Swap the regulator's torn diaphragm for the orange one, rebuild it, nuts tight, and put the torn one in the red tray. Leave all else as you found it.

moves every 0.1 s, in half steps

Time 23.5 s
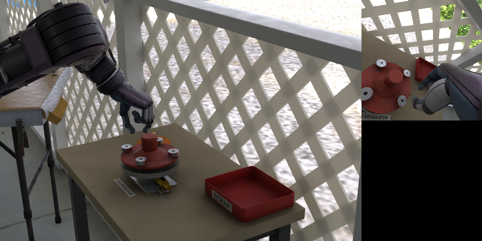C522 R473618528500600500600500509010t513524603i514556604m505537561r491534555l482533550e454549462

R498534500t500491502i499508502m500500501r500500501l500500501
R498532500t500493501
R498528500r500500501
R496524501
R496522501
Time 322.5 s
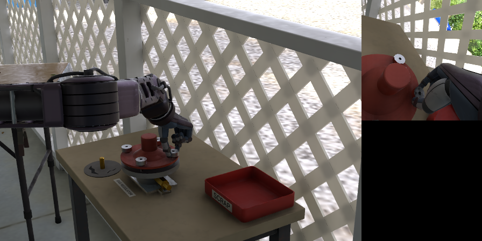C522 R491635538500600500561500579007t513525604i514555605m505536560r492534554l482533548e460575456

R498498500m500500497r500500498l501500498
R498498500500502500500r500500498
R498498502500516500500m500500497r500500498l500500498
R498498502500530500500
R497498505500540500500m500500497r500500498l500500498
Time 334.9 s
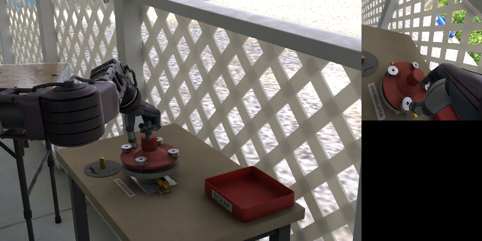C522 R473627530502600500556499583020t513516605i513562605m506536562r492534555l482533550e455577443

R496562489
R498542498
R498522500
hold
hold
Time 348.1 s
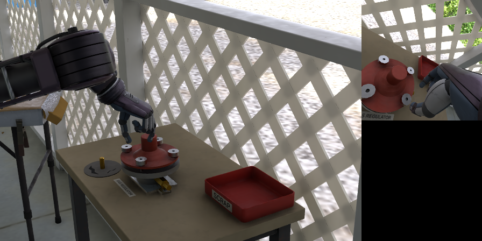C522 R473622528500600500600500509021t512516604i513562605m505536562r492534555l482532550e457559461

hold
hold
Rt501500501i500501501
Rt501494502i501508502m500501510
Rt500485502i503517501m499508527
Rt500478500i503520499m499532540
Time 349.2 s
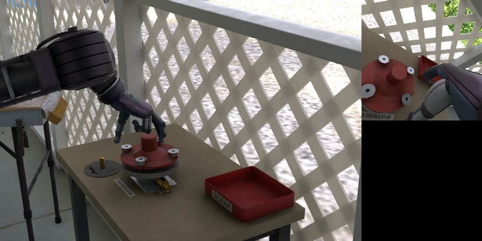C522 R473622528500600500600500509080t512489603i520589604m505588605r492534555l482532550e457559461

hold
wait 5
R492486510500490500500t500512502i500491502m500491501
R485474517500480500500t500517502i500484502m500487501
R471472532500468498500t500516501i500485501m500487500
R461482542500464500500t500511500i500489500m500489500
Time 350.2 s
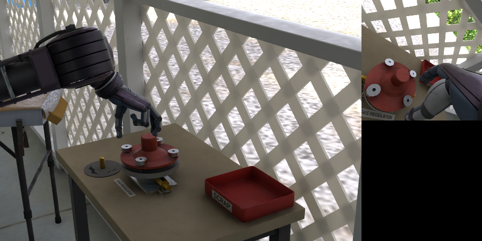C522 R470619531500600500598500520060t512503605i520575606m505578605r492534555l482532550e457558461

R455492551500460500500t500511500i500491500m500488500
R453502553500460500500t500514500i500489500m500488500
R453510553500460500500t500506500i500489500m500488500e504492532
R455514551500460500500t500504500i500494500m500495500e502492534
R456520549500460500500t500504500i500495500m500495500e506504531
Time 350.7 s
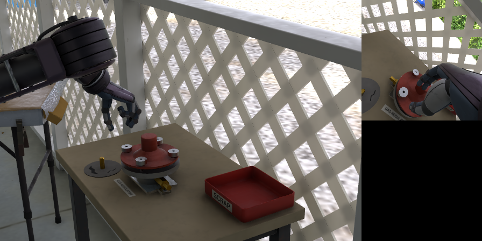C522 R460620543500600500586500551032t512516605i520561606m505561605r492534555l482532550e457555469

R456524549502460500500t501511498i500494499m500496499e511522528
R458530546502460500500t500503500i500498500m500497500e513528528
R459534544500460502500e513534528
R463540541500460500500i500502500e513540526
R466546537500460500500
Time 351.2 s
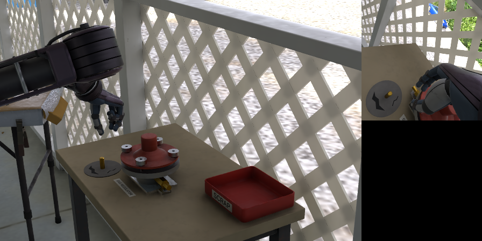C522 R450627554500600500565500576025t513521605i520558606m505558605r492534555l482532550e460561477

R473554529500460500500
R478556524500462500500
R484560515502466500500
R489556508502470500500
R494538503500482502500
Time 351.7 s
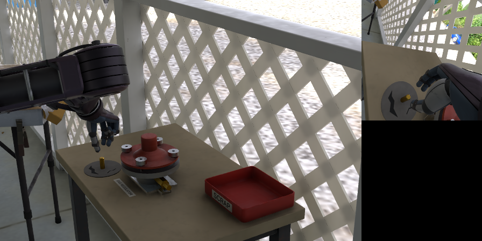C522 R446641559501600500539499592026t512520605i520559605m505558605r492534555l482532550e462570481

hold
hold
hold
hold
R498516500
R498532500
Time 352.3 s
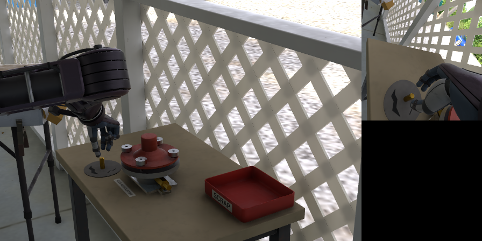C522 R446643560500600500536500593026t512520605i520559605m505558605r492534555l482532550e462572481

R498540500e503522508
R498534500e501520508
R498520498e501510504
hold
hold
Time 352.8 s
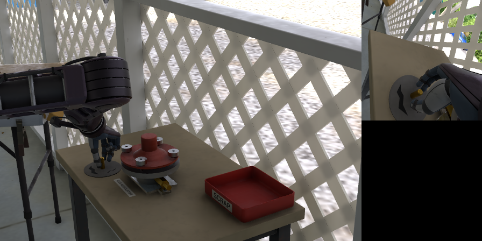C522 R446650559500600500536500593026t512520605i520559605m505558605r492534555l482532550e463575483

R496500501
hold
Rt500507500i500495500m500495500
hold
Ri500495500m500495500
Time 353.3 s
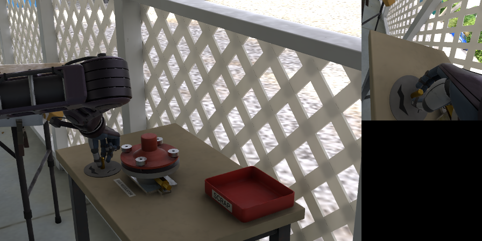C522 R446650560500600500536500593016t512525605i520555605m505554606r492534555l482532550e463576483

Rt500506500i500495500m500494500
Rt500505500i500495500m500495500
Rt500506500i500495500m500494500
Rt500506500i500495500m500494500
Rt500501500i500499500m500494500
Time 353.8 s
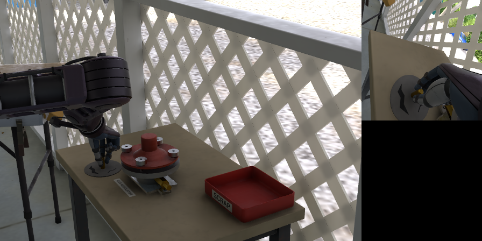C522 R446650560500600500536500593005t512530606i520550606m505547606r492534555l482532550e463576483

Rt500505498i499498499m500498499
Rt501510496i499496498m500498497r500500499l500501499
Rt501512496i499495498m500498497r500500497l501500498
Rm500497498
Rt501509497i499494498m500496498l501500498
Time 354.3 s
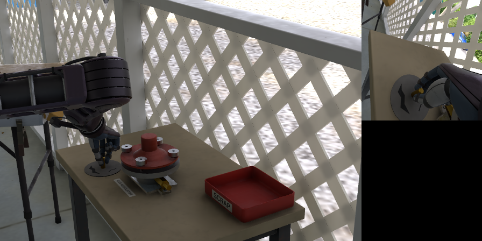C522 R446650560500600500536500593004t512532605i520550606m505547605r492534553l483533548e463576483

Rt501509497r500500498l501500498
Rr500500498
R496494501t501510497r500500498l500500498
R498470500500502498500i498493498r500500498l500500498
R500438500500506498500r500500498
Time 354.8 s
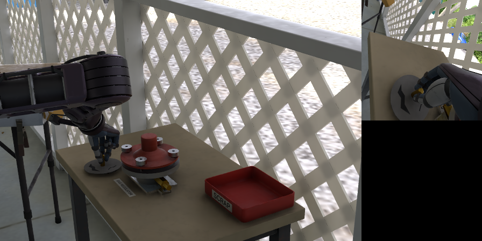C522 R446647560500600500537500593003t512532605i520550606m505547605r492534550l482533545e462575483

R506406497500510500500r500500498l500501499
R511386492500514500500t501511496r500501498l500501499e488432468
R522380488500516500500t502512496i499492497m500496498e484428458
R530382484500516500500m500495498l500501499
R541386480500516500500r500501499
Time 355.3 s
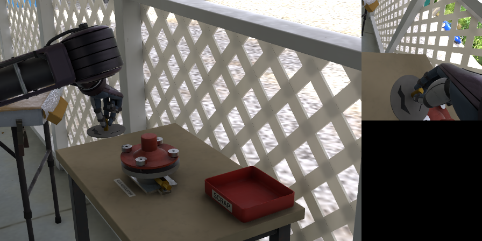C522 R451621557500600500548500588003t512532605i521550606m505547605r492535548l482534543e460560475

R550390474500516500500
R560398471500516498500
R569404465500516498500
R578414461500516500500e486486456
R584424458500514500500
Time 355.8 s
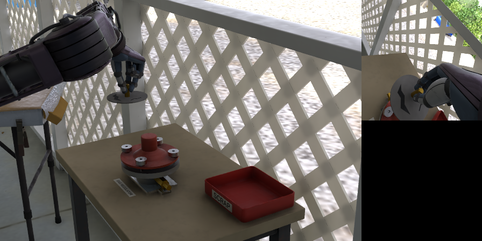C522 R467598549500600501559500581003t513532605i521550605m505546605r492535547l482534543e456555463

R592436457498514500500
R597446454500516498500
R603462450500516498500
R606474448500516498500e499508484
R606488448498516498500
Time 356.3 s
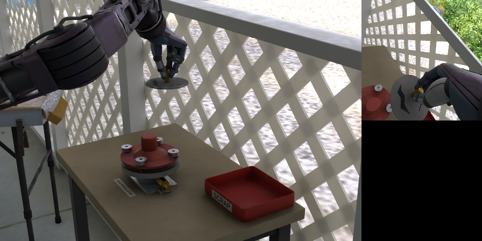C522 R492588537500600500568500573003t513532605i521550605m505546605r492535547l482534543e455556457

R606500448500516498500
R606518448500516498500
R604532448500516498500
R599548451500516498500
R591562455500516498500i498492497m500497499r499501499l500501500e513524516
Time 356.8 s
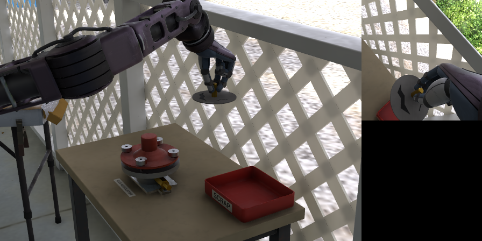C522 R517594524500600500577500564003t513532605i521550605m505546605r492535547l482534543e457561457

R580578461500516498500e511524516
R571590466500516498500e514532520
R558602473500516498500e518550519
R547608479500516498500
R536616483500516498500
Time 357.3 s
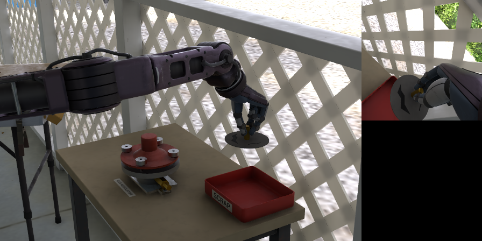C522 R532617517500600500585500553003t513532605i521550605m505547605r491536547l482535543e460570462

R524616489500516498500
R513608494500514500500
R504592497500512500500
R500556500
R496524501
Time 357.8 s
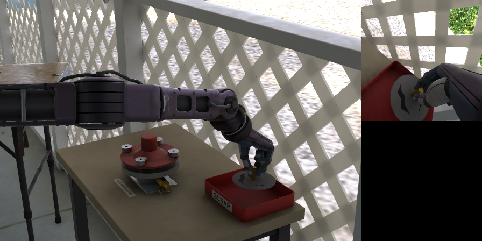C522 R536639516500600500590500545003t513532605i521550605m505547605r491536547l482535543e462579466

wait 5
R496496501
hold
hold
hold
R494512499
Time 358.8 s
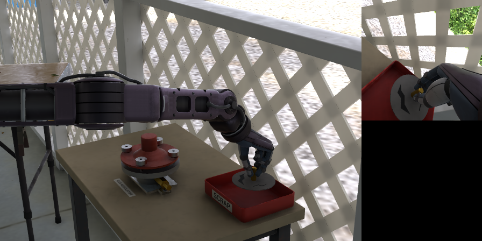C522 R535639516500600500589500545003t513532605i521550605m505547605r491536547l482535543e462579466

R490528500
R486540501
R486542501
R488536500t503512496i497491497
R490528500
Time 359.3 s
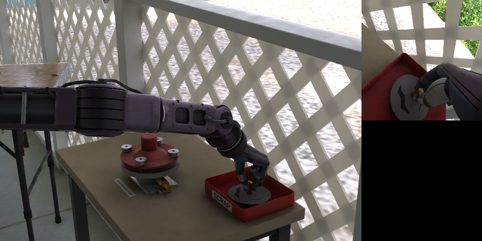C522 R533648516500600500590500545003t513532605i520550606m505546605r491536547l482535543e462582466

hold
R494504501
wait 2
R498498498
Rt500506498i499495498m500499499
Rt500501500i500499500m500499500
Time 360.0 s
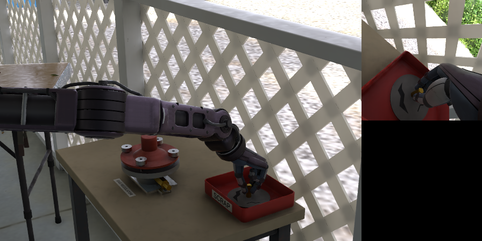C522 R533649516500600500589500545003t514532605i520550606m505546605r491536547l482535543e462583465

Rt500498500i500502500m500502500
Rt500496500i500504500m500505500
Rt500489499i500510499m500512500r500500501l500500501
Rt499486499i500513499m500515500r501497503l501498504
Rt499490499i500507499m500510500r500499504l500499503
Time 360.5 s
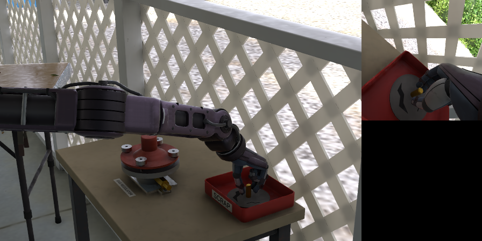C522 R533649516500600500589500545023t513523605i520560605m505557605r491535548l482535544e462583465

Rt499495500i500501500r500497504l501498504
Rr500500505l500500503
hold
Rl500500501
Rr500500502l500500501
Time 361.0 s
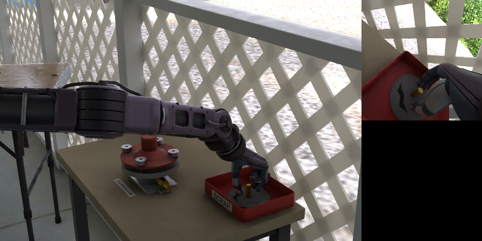C522 R533649516500600500589500545031t512518604i520561605m505561605r492534555l482533549e462583465

hold
hold
R496482501t500488500i500512500m500512500
R496462501t500477500i500524500m500524500l501499501
R494436499t500474499i500524500m500527500
R487420498m500518500
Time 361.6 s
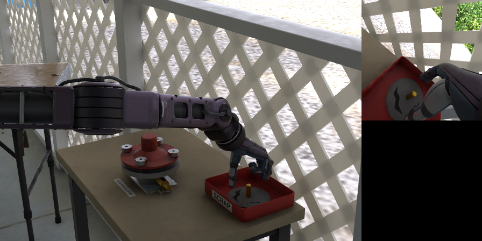C522 R532641516500600500589500545078t512495605i520585606m505585606r492534556l482533550e462581464

R481408495i500507498
R472404493i500503499
R461406489
R451412489t500499500
R445426488e481480453
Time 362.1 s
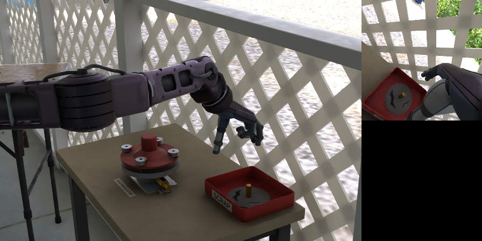C522 R524620513501600500590499545080t512490603i520589604m505589606r492534556l482533550e459574454

R445438488e482486457
R451456489e485496464
R462470491e489500474
R477484496
hold
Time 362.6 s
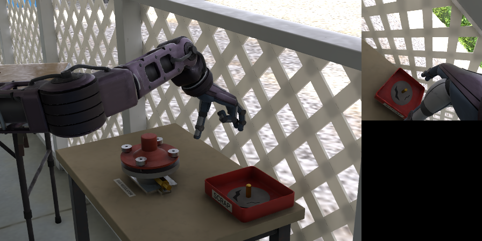C522 R516612511501600500589499545080t512489603i520589604m505589606r492534556l482533550e455572446

hold
R498500500
hold
hold
hold
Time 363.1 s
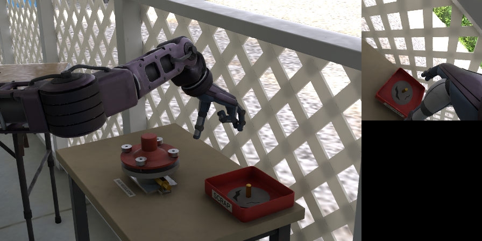C522 R516612511500600500589500545080t512489603i520589604m505589606r492534556l482533550e455572446

hold
hold
hold
hold
hold
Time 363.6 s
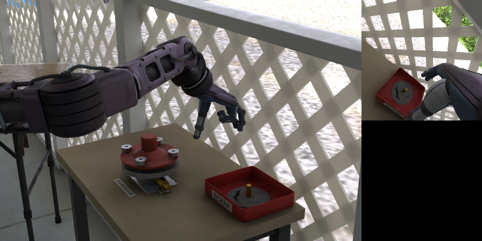C522 R516612511500600500589500545080t512489603i520589604m505589606r492534556l482533550e455572446

done
